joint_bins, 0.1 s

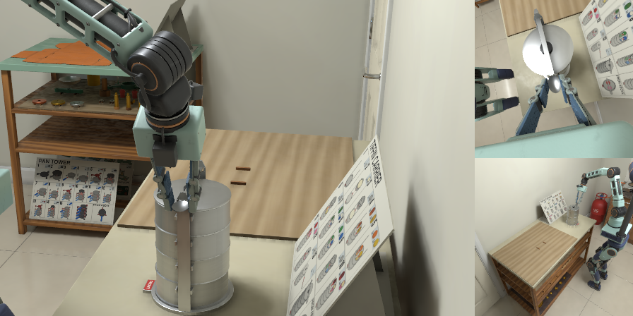R joints 31 28 14 90 18 73 -116, 515 -62 1089, -1 43 -90, 100 2 -1, 27. Torso joints 388. Base. Camera 757 -1053 1552, -14 92 -36, 99 16 2

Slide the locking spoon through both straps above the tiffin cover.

129 129 128 127 128 129 127 30 128 128 128 128
